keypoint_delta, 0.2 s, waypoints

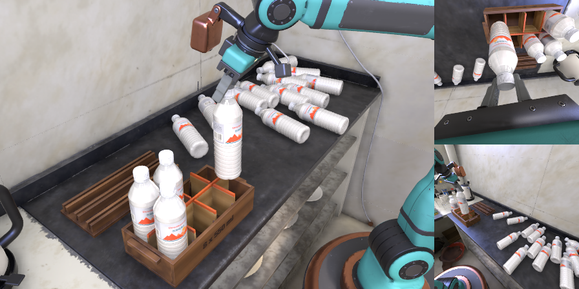R 15 332 702, -40 89 21, -46 0 -89, 30. Camera 676, 0 55 83, 100 -1 0

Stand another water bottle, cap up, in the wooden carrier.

R462500432491501487504501502
